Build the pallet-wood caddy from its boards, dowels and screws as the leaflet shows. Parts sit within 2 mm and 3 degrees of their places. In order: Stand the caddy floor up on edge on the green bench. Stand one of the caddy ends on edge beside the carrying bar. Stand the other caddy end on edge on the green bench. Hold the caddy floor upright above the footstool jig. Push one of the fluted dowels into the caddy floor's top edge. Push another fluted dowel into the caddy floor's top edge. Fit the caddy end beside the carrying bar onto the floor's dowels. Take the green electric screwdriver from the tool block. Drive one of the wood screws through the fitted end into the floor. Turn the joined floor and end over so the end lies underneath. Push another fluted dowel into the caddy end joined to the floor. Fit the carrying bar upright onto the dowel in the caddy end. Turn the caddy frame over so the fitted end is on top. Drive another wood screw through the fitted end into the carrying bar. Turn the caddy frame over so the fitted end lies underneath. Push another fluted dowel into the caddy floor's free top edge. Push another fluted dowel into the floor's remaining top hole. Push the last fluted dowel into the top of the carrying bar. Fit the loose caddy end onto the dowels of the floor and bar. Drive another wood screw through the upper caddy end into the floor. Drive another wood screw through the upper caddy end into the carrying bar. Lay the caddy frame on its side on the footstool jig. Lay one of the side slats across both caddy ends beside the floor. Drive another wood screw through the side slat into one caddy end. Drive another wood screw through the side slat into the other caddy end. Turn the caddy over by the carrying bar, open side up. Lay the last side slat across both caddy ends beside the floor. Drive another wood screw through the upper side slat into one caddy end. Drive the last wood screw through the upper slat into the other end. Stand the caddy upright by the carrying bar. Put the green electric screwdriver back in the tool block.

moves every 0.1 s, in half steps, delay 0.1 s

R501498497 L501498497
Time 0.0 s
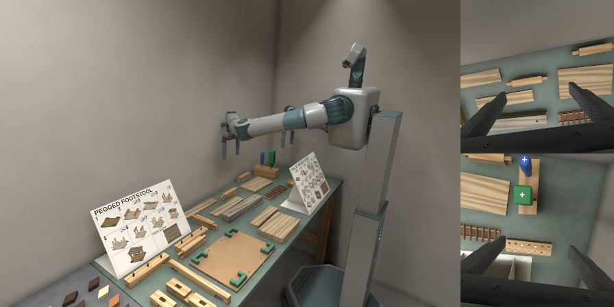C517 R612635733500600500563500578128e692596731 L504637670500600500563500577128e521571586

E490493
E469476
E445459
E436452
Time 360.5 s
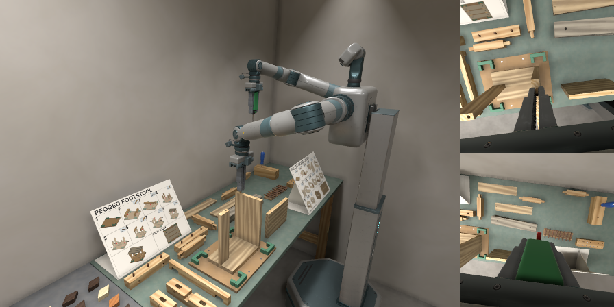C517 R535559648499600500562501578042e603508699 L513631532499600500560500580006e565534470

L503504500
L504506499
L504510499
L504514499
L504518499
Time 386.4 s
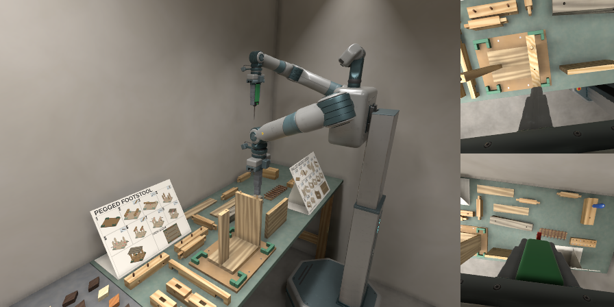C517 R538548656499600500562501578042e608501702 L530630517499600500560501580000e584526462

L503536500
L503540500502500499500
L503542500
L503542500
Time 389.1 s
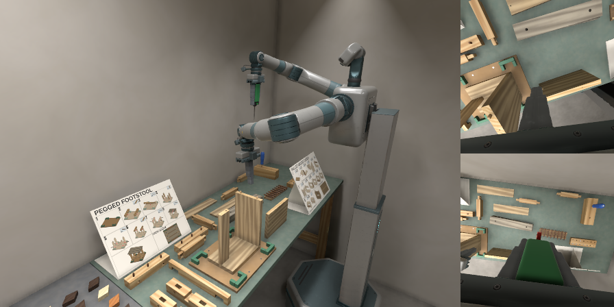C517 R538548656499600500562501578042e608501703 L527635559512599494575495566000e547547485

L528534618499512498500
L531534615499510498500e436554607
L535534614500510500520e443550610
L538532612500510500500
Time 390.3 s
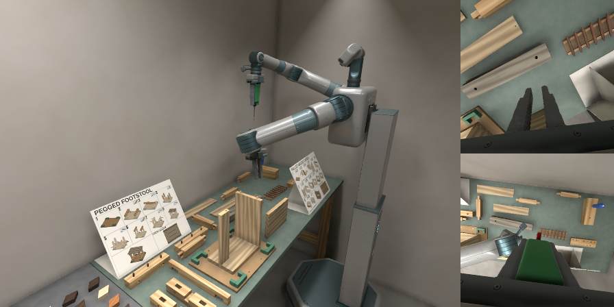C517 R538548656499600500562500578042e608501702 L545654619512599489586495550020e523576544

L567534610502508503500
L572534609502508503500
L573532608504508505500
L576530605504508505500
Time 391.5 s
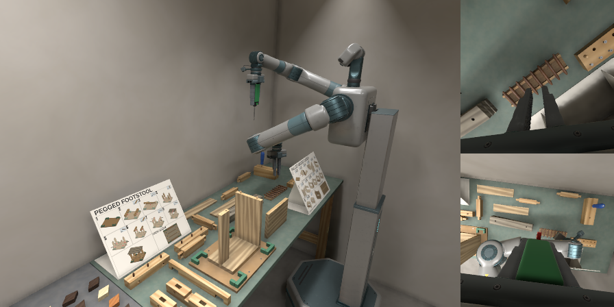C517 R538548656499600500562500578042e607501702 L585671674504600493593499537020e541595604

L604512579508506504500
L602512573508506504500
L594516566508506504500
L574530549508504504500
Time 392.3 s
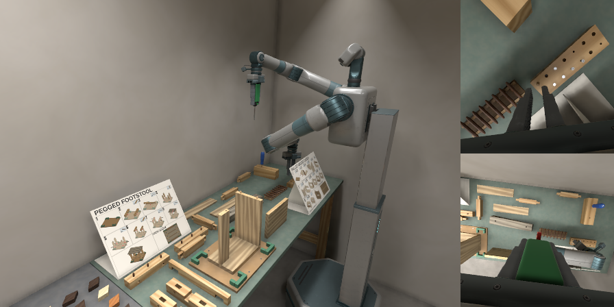C517 R538548656499600500562501578042e607501702 L612681695500600500595500532020e565602626

hold
hold
hold
hold
R503496498
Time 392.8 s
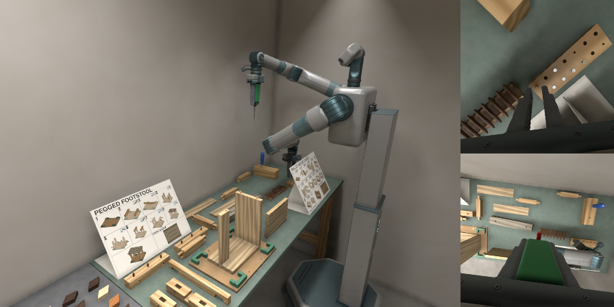C517 R538548656499600500562501578042e607501702 L612683695500600500595500532020e565603626

L502498496
hold
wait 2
L500506497
L500516497
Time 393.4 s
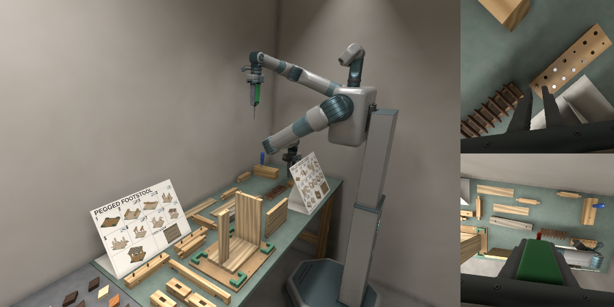C517 R538548656499600500562501578042e607501702 L612683695500600500595500532020e565603626

L499530496
L500538497
L500540497e511510501
L502536499500502500500
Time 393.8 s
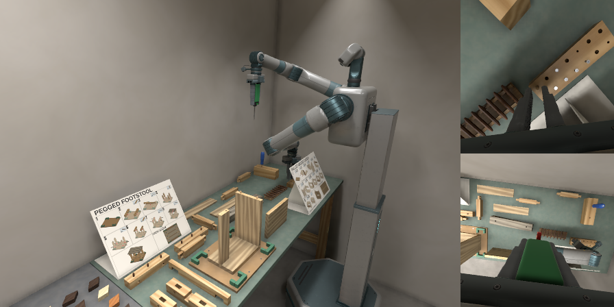C517 R538548656499600500562501578042e607501702 L612688695500600500595500532020e566605625

L502528499
L502518499
L502508499
hold
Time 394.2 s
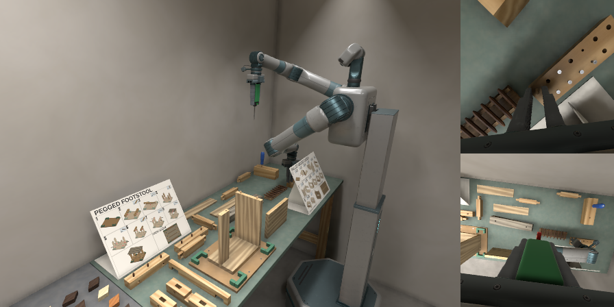C517 R538548656499600500562501578042e607501702 L612693695500600500595500531020e567606625

hold
L502498499500500500480
hold
hold
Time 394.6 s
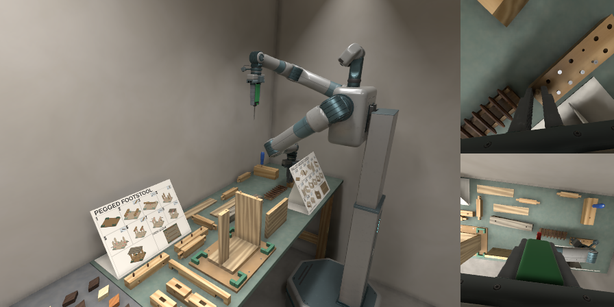C517 R538548656499600500562501578042e607501702 L612694695500600500595500531007e568606625

hold
hold
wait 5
R515486493 L502494499
R531474488 L502488499501498502500
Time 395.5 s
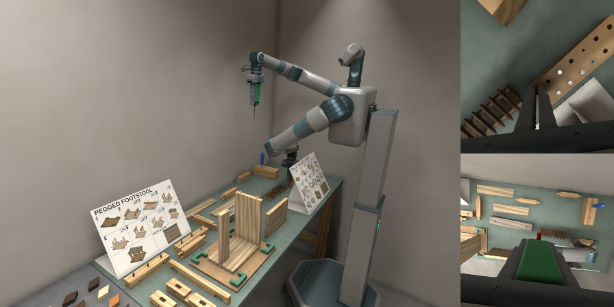C517 R538548656499600500562501578042e607501702 L612694695500600500595500531006e568606625

R560454479e531452514 L502478499
R585438472e545436519 L504466499
R603424466e550430519 L503454500
R609420464e549442518 L500444503
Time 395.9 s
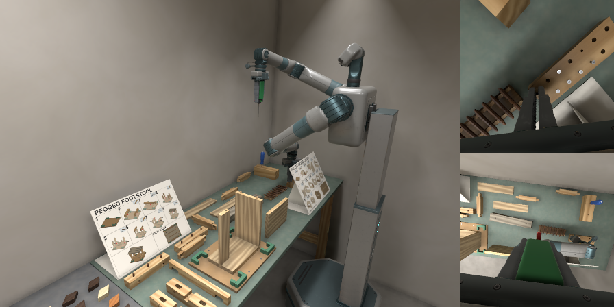C517 R546542653499600500562501578042e612494704 L612691695500600501595500532006e567605625

R606420464e547442512 L486438511
R600426466e556430504 L472438522
R581438470e550436499 L451444538
R560454476e536454497 L440452549
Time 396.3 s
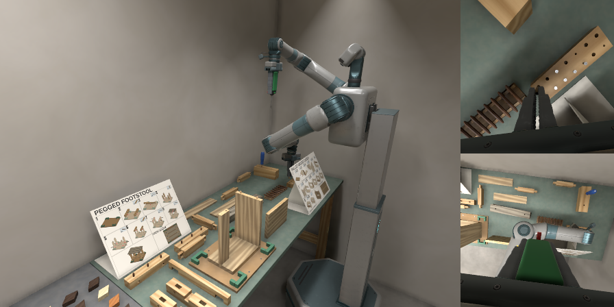C517 R564529648498600500562501578042e621483707 L610681697500600501595500532006e563601627

R535472486e517480499 L433458557
Re506494501 L433462557
L445470547
L462478532501500502500
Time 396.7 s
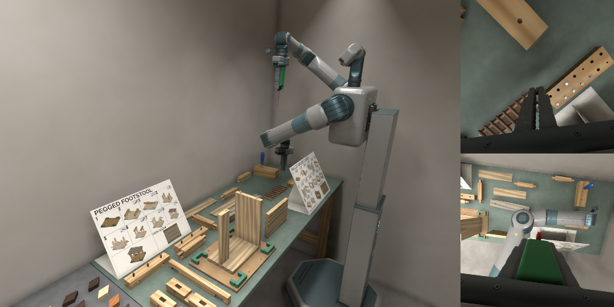C517 R572523645499600500562501578042e627476706 L597672707500600500595500532006e561592632

L482488516
hold
hold
L500498497
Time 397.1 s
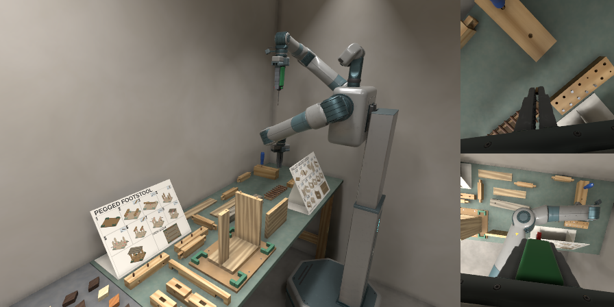C517 R572524645499600500562501578042e627476706 L594671710500600500595500532006e561591633

hold
hold
hold
R502496496
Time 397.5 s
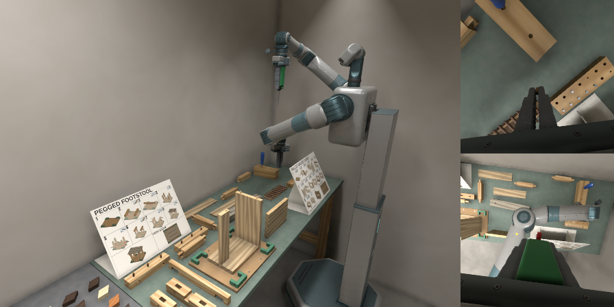C517 R572524645499600500562501578042e627476706 L594671710500600500595500532006e561591633

R501496494
hold
hold
hold
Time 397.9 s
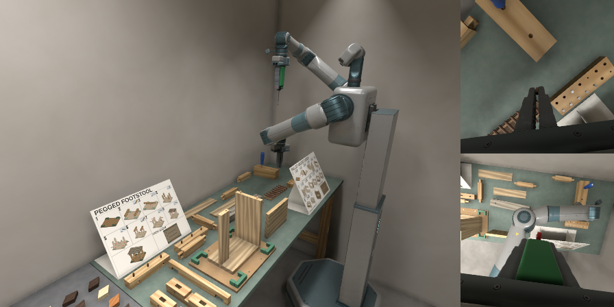C517 R571524645499600500562501578042e626476706 L594671710499600500595500532006e561591633

hold
B499502501
B498508504
B496517508
B493527513
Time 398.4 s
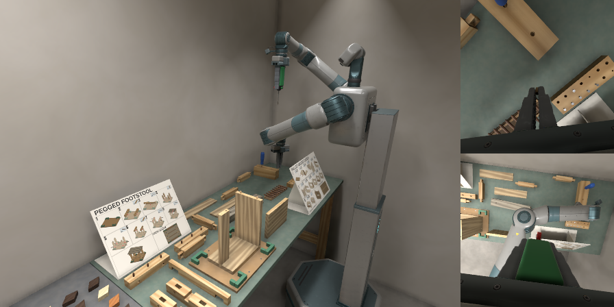C517 R571523643499600499562501579042e625476705 L592671708499600500595501533006e561591631

B490536517
B488544521
B486550524
B484556527
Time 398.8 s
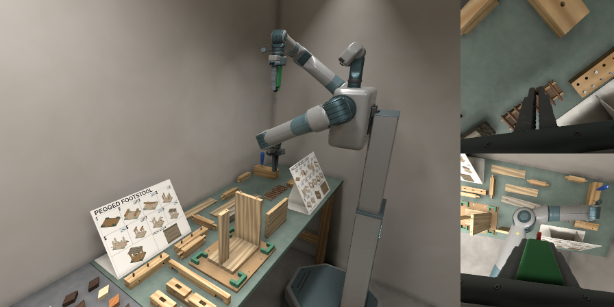C517 R562524620499600500557501582042e614476687 L580671687499600500593500538006e553591611

R504496499 B482560530
B482563531
B481565532
B481567533
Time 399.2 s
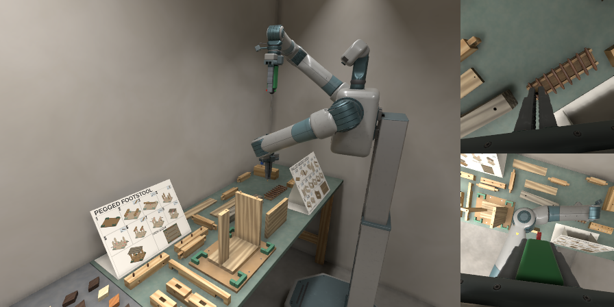C517 R551523585499600499550501587042e598476658 L563671653499600500589500546006e544591576

B480567533
B481566532
B482563531
B484558529
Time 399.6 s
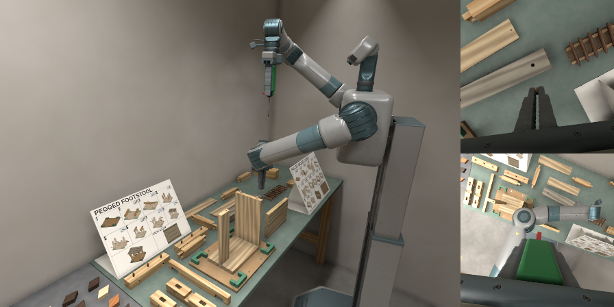C517 R541524539499600500540500592042e579476613 L546671609500600501583500555006e535591526

B485552526
B487546523
B489539519
B491531515
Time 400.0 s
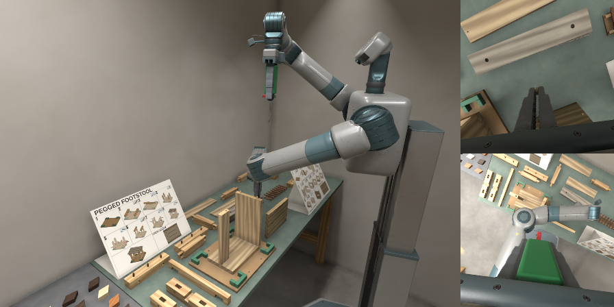C517 R538524513499600500534500594042e572476592 L539671582500600501580500561006e533591502

B494522511
B497513507
hold
hold
